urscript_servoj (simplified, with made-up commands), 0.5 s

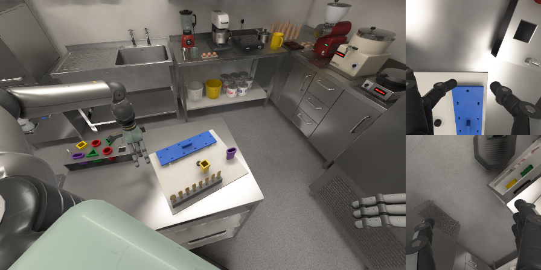R joints -17 129 29 135 -66 30 68, 378 -304 367, 0 0 -100, 0 100 0, 126, tips 0 -75 145, 23 74 147, 0 74 147, -23 74 147. L joints 96 78 -116 96 -72 0 -23, 427 518 132, -3 -1 -100, 64 76 -2, 54, tips 0 37 145, 23 -98 134, 0 -35 147, -23 -100 131. Torso joints 925. Base. Head 25 47. Camera 126 36 751, 61 29 -74, 43 -90 0
right: servoj([-0.2993, 2.2547, 0.5082, 2.3638, -1.1451, 0.5193, 1.1880])
right: rq_move(0)
right: set_thumb([0.000, -0.075, 0.145])
right: set_index([0.023, 0.074, 0.147])
right: set_middle([0.000, 0.074, 0.147])
right: set_ring([-0.023, 0.074, 0.147])
left: servoj([1.6821, 1.3607, -2.0178, 1.6726, -1.2530, 0.0045, -0.3965])
left: rq_move(145)
left: set_thumb([0.000, 0.037, 0.145])
left: set_index([0.023, -0.098, 0.134])
left: set_middle([0.000, -0.035, 0.147])
left: set_ring([-0.023, -0.100, 0.131])
set_torso([0.925])
set_base([0.000, 0.000, 0.0000])
set_head([0.4430, 0.8240])

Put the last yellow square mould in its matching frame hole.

right: servoj([-0.2965, 2.2532, 0.5078, 2.3646, -1.1462, 0.5204, 1.1874])
left: servoj([1.6811, 1.0689, -2.0344, 1.8114, -1.2319, -0.0185, -0.6259])
left: set_index([0.023, -0.102, 0.129])
left: set_middle([0.000, -0.035, 0.146])
left: set_ring([-0.023, -0.104, 0.128])
set_base([0.000, 0.000, -0.0002])
set_head([0.4411, 0.8240])
